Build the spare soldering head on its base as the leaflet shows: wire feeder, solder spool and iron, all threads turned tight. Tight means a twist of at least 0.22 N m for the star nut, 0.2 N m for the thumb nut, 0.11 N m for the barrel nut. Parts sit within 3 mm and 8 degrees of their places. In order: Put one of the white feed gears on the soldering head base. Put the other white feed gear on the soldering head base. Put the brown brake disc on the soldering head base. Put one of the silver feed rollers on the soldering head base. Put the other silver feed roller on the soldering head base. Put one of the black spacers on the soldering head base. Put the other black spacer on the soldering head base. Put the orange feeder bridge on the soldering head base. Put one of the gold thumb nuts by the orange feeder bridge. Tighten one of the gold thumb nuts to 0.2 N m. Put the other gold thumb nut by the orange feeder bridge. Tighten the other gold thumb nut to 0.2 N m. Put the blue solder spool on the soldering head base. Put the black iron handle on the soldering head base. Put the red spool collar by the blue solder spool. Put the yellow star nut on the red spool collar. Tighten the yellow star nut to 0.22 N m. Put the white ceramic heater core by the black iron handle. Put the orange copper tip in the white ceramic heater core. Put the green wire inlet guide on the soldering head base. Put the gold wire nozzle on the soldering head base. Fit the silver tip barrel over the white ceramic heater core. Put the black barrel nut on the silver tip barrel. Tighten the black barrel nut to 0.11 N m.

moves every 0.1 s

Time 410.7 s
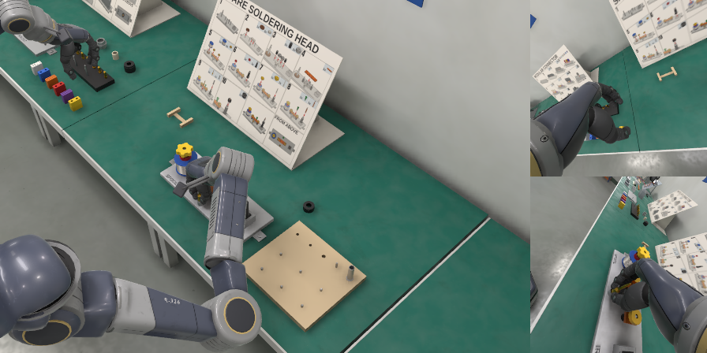C548 R463764472494600503446495584003t515537624i524556626m506553625r490543556l478542551e484731375 L389726541500600499448499415048t515485624i524422625m506422625r490460566l479461560e300677492

Rt500501500i500499500m500499500
Rt500498500i500502500m500502500
Rt500497500i500503500m500503500
Rt500496500i500504500m500505500
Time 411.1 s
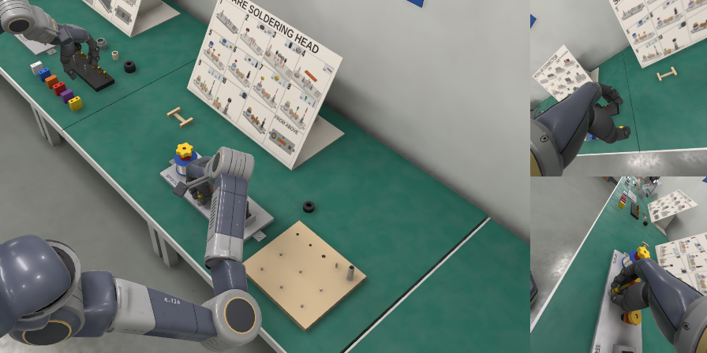C548 R463764472495600503446495584006t515535624i524558626m506554624r490543556l478542551e484731375 L389726541500600499448499415048t515485624i524422625m506422625r490460566l479461560e300677492

Rt500493500i500508499m500511500r500499502l500499501
Rr500500504l501497503
Ri500504500m500507501r500499504l500499503
Rl501499505
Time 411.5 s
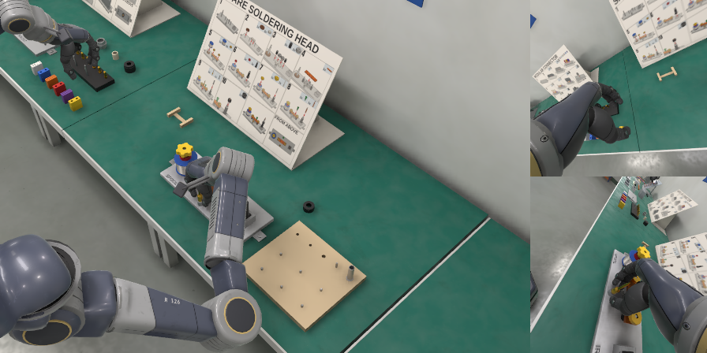C548 R463764472495600503446495584021t515529624i524566625m506565625r490542560l478540554e484731375 L389726541500600499448499415048t515485624i524422625m506422625r490460566l479461560e300677492

Rr500497504
Rr500498504l501499504
R500500499500499500500r500499504
R500493499r500500502l500500502
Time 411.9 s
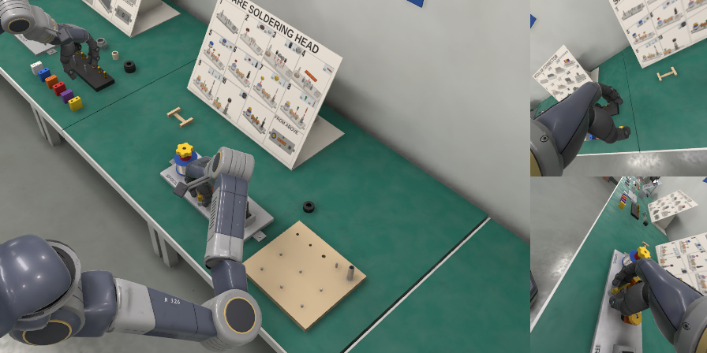C548 R463764472494600503446495584022t515528624i524565626m506566626r490540564l479539558e484731375 L389726541500600499448499415048t515485624i524422625m506422625r490460566l479461560e300677492

R500480498r500500502l500500501
R500469498500501500500
R500462499e509480506
R500458499e510476507
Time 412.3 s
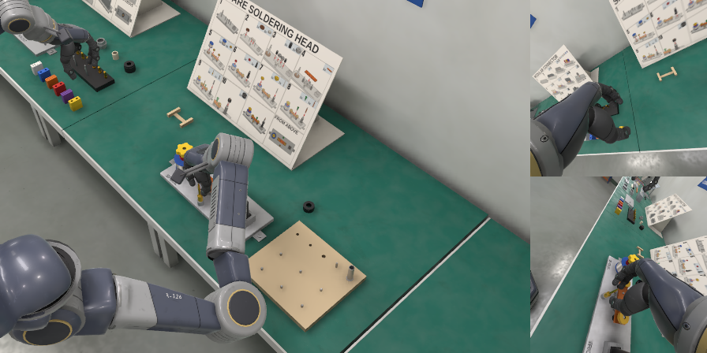C548 R463752472494600503446495584022t515528624i524565626m506566626r490540566l479539559e487725377 L389726541500600499448499415048t515485624i524422625m506422625r490460566l479461560e300677492

R501456498e509476507
R505456496500502500500e508477505
R509455493500504500500e508476502
R518459487499507500500e508479495
